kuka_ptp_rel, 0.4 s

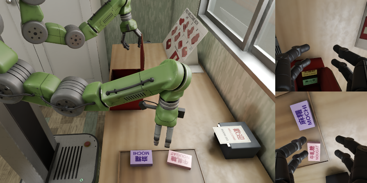R joints 7 13 47 53 116 152 36, 569 -257 111, -2 0 -100, 28 96 -1, 63, tips 18 -39 147, 18 40 146, -18 40 147, -18 -39 147. L joints 25 -14 69 69 73 -151 -139, 492 343 159, 22 -8 -97, 97 -3 22, 50, tips 19 33 147, 18 -33 147, -18 -33 147, -18 33 147. Torso joints 646. Base. Camera 454 -647 646, 5 76 -65, 100 -6 0

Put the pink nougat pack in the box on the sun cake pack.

R: PTP_REL {A1 3.62, A2 18.45, A3 -17.02, A4 -6.74, A5 9.80, A6 -12.29, A7 8.74}
R: GRIP(62.4)
L: PTP_REL {A1 0.14, A2 -0.30, A3 0.23, A4 0.16, A5 0.18, A6 -0.12, A7 0.01}
L: GRIP(50.6)
